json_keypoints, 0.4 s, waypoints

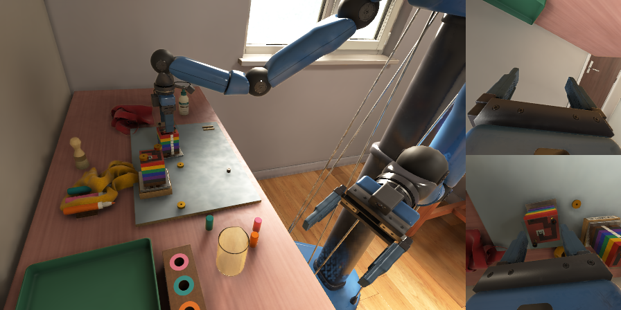R 651 -355 143, 0 0 -100, -9 100 0, 67. L 489 343 307, 91 28 -31, -33 93 -13, 94. Base. Camera 741 495 626, -32 -74 -59, -94 33 9
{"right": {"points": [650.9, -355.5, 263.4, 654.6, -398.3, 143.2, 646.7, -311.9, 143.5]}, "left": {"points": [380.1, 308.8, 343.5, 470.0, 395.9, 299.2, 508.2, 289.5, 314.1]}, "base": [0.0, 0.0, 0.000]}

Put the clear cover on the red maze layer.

{"right": {"points": [650.9, -355.5, 256.1, 654.2, -393.5, 136.0, 647.9, -316.9, 136.2]}, "left": {"points": [380.5, 308.8, 344.3, 470.1, 395.9, 299.5, 508.5, 289.6, 314.2]}, "base": [0.1, 0.2, 0.000]}
